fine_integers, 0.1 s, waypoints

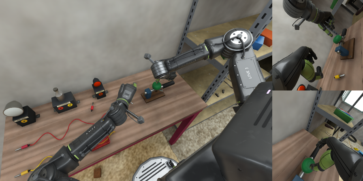R 493 -213 148, 24 -6 -97, 11 -99 9, 69, tips 15 5 125, 24 89 125, 6 89 126, -10 40 66, -21 39 59. L 501 5 141, 56 -26 -79, -42 73 -54, 16, tips 17 -26 106, 17 -68 108, 6 -44 74, -10 -40 66, -22 -39 59. Base. Camera 108 217 737, 51 -33 -79, -51 -86 2
49340,-21285,14845,30431,1888,3604,6894,1499,477,12470,2371,8861,12548,646,8882,12554,-961,4008,6576,-2147,3879,5921,50092,470,14108,-7969,24661,-6079,1553,1712,-2554,10616,1707,-6825,10773,633,-4388,7446,-987,-4013,6615,-2166,-3881,5930,0,0,0

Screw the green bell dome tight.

48486,-27944,17135,26311,7614,8472,6885,1488,415,12471,2366,8844,12549,644,8947,12514,-971,4004,6568,-2099,3912,5935,50092,295,14091,-8020,24725,-6027,1673,1690,-2588,10604,1692,-6930,10774,632,-4395,7485,-997,-4035,6516,-2146,-3882,5932,-59,48,0
